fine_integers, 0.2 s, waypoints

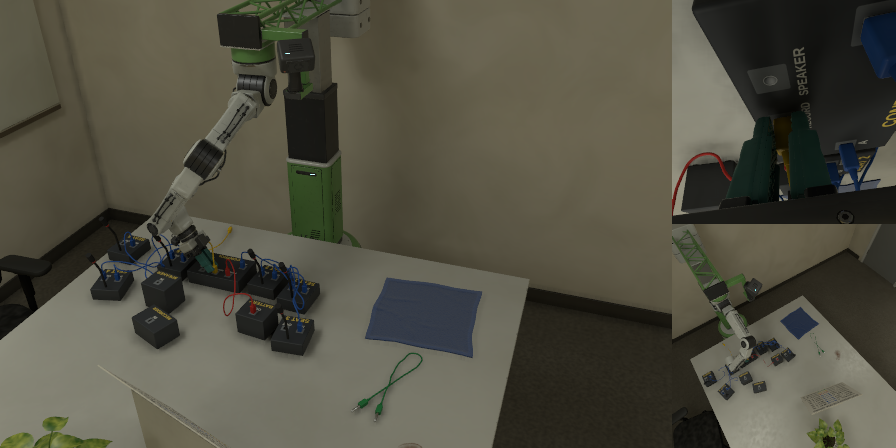R 622 -75 74, -1 54 -84, -100 -1 0, 14. Base. Camera 2133 1022 1314, -79 -33 -51, -37 93 -3
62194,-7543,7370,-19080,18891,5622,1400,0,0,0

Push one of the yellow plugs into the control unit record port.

62123,-7494,7332,-19095,18898,5622,3401,-2,14,-1
